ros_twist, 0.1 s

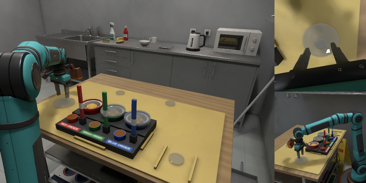R 603 342 69, 0 0 -100, 11 99 0, 58. Camera -148 -383 527, 86 31 -41, 35 -94 2

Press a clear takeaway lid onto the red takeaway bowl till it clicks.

twist: {linear: {x: 0.000, y: 0.000, z: 0.000}, angular: {x: 0.00, y: 0.00, z: 0.00}}
gripper: {position: 0.058}
